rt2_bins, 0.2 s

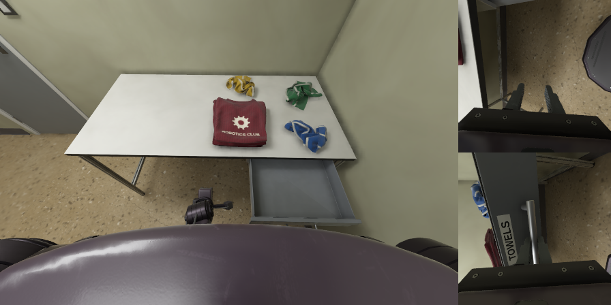R 184 -326 714, 90 -3 -43, -43 1 -90, 12. L 316 88 811, 50 0 -87, -87 0 -50, 39. Base. Head 0 57. Camera 120 -1 1477, 54 0 -84, 0 -100 0

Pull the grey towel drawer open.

0 124 128 128 128 128 128 255 128 128 128 128 128 128 164 128 128 128 128 128
